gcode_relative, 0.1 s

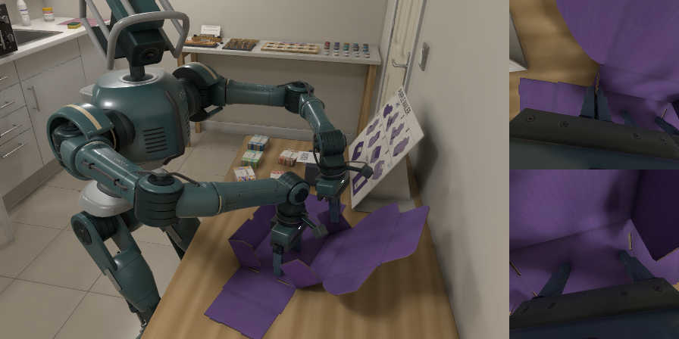R 509 -36 15, 0 0 -100, 1 -100 0, 90. L 568 119 71, 19 -2 -98, 1 -100 2, 3. Base. Camera 822 -729 706, -44 74 -50, 85 52 1

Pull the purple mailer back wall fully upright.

T2 G91 G1 X-11.0 Y0.4 Z-3.0 A0.1 B-1.0 C0.2 S0.5
